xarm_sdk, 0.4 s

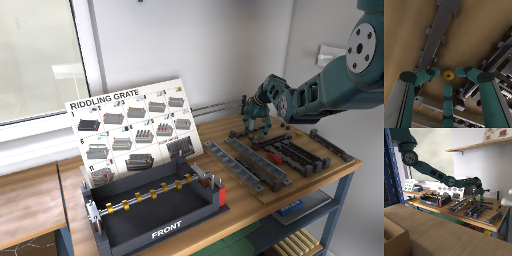R 675 -92 33, 0 0 -100, -94 -35 0, 38, tips 0 -28 152, 24 14 153, -24 14 153. Base. Camera -205 324 562, 87 -15 -46, -18 -98 -1
arm.set_servo_cartesian([675.1, -92.3, 33.3, 179.9, 0.1, -69.7])
arm.set_gripper_position(221)
arm.move_thumb(0.0, -27.7, 152.2)
arm.move_index(23.7, 13.7, 152.6)
arm.move_middle(-23.9, 13.8, 152.7)
base.move(0.0, 0.0, 0.0)

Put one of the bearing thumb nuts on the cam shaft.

arm.set_servo_cartesian([675.0, -92.1, 23.6, 180.0, 0.1, -69.6])
arm.set_gripper_position(222)
arm.move_thumb(0.0, -28.0, 152.2)
arm.move_index(23.8, 14.0, 152.7)
arm.move_middle(-24.1, 14.2, 152.8)
